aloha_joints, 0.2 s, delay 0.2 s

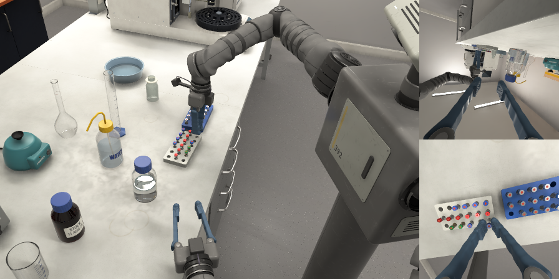R joints 111 89 -123 121 112 -91 89, 379 -448 51, 4 4 -100, -49 -87 -6, 10. L joints 37 35 -60 98 -53 45 -101, 470 -63 105, 0 -100 0, 100 0 0, 40. Camera 564 518 860, -18 -73 -66, -98 19 5
[0.653, 0.617, -1.043, 1.714, -0.929, 0.788, -1.764, 0.32, 1.946, 1.555, -2.149, 2.114, 1.958, -1.597, 1.556, 0.08]

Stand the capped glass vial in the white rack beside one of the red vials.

[0.653, 0.617, -1.043, 1.714, -0.929, 0.788, -1.764, 0.32, 1.935, 1.553, -2.154, 2.112, 1.941, -1.577, 1.550, 0.00]
